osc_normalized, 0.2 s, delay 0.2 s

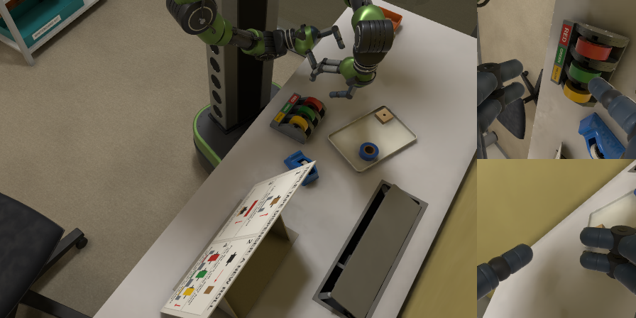R 292 46 142, 95 30 -2, 23 -77 -59, 39, tips 0 -29 130, 12 27 131, -12 27 131. L 362 -84 169, -58 -24 -78, 70 35 -63, 60, tips 0 39 146, 12 -39 146, -12 -37 146. Base. Camera 888 -790 1127, -42 33 -85, 61 79 0

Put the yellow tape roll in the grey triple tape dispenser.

done
